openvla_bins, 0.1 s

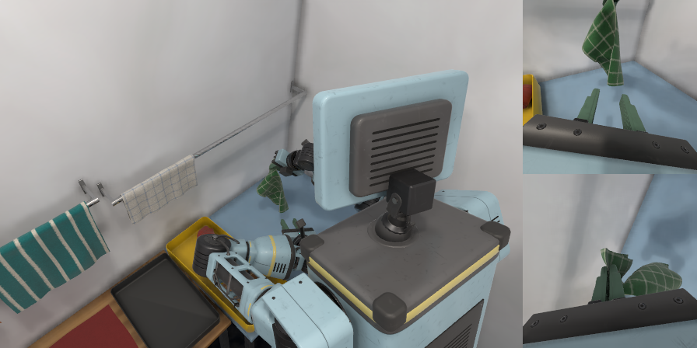R 46 -25 1217, -53 14 84, 79 45 42, 2. L 100 176 1177, -26 -40 88, 96 -2 28, 36. Base. Camera 1099, 2 -72 -70

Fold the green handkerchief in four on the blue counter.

127 123 122 128 131 133 11 128 122 129 134 132 118 83 128 128 128
